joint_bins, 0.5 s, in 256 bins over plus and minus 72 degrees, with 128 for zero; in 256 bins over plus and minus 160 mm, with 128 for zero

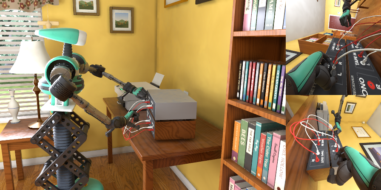R joints 77 83 -116 108 -130 -37 145, 475 -256 892, 87 21 -45, 1 89 45, 18, tips 17 24 106, 17 70 108, 7 43 74, -10 40 66, -21 39 59. L joints 73 57 -91 103 26 8 3, 562 73 949, 74 -34 -58, 4 88 -47, 2, tips 18 -34 106, 19 -57 107, 7 -45 63, -10 -43 56, -22 -42 51. Torso joints 275. Base. Camera 315 -1656 1380, 12 97 -22, 99 -12 0

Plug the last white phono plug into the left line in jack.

128 128 128 128 128 128 128 48 128 128 128 128 128 128 128 128 128 128 128 128 128 128 128 129 126 127 124 127 131 128 0 129 120 123 130 134 122 128 127 127 128 128 128 128 127 127 128 128 128 128
